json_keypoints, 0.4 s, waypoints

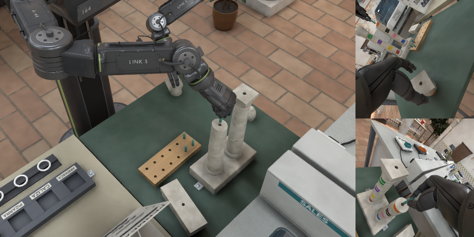R 660 -77 302, 3 1 -100, 94 33 3, 0, tips 14 30 104, 14 46 106, 5 38 53, -8 36 47, -18 35 43. L 318 108 76, 17 10 -98, -86 50 -10, 71, tips 13 3 104, 20 -81 106, 5 -81 105, -8 -34 55, -18 -33 50. Base. Camera 998 -637 1067, -42 48 -77, 76 66 0
{"right": {"points": [656.9, -78.0, 422.3, 651.0, -80.4, 302.0, 669.8, -73.8, 302.6], "thumb": [14.2, 30.0, 104.4], "index": [14.5, 45.7, 105.8], "middle": [5.3, 37.7, 52.8], "ring": [-8.1, 35.5, 47.4], "little": [-17.9, 35.0, 42.9]}, "left": {"points": [298.4, 96.3, 193.4, 279.5, 130.6, 71.2, 357.4, 85.0, 80.0], "thumb": [12.9, 2.5, 104.0], "index": [19.9, -80.7, 105.6], "middle": [5.2, -80.8, 105.4], "ring": [-8.0, -34.0, 55.0], "little": [-17.8, -32.5, 49.8]}, "base": [0.0, 0.0, 0.000]}

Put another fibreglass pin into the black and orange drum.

{"right": {"points": [658.4, -77.8, 414.8, 650.8, -80.0, 294.6, 669.8, -73.6, 294.9], "thumb": [15.1, 40.1, 101.3], "index": [15.4, 35.3, 102.2], "middle": [5.3, 37.2, 53.1], "ring": [-8.2, 35.7, 47.2], "little": [-17.1, 34.3, 43.3]}, "left": {"points": [299.5, 99.0, 186.9, 280.6, 133.3, 64.7, 358.5, 87.6, 73.6], "thumb": [12.9, 3.5, 104.2], "index": [19.7, -81.4, 105.7], "middle": [5.2, -81.5, 105.3], "ring": [-8.0, -34.0, 55.1], "little": [-17.5, -32.5, 49.0]}}
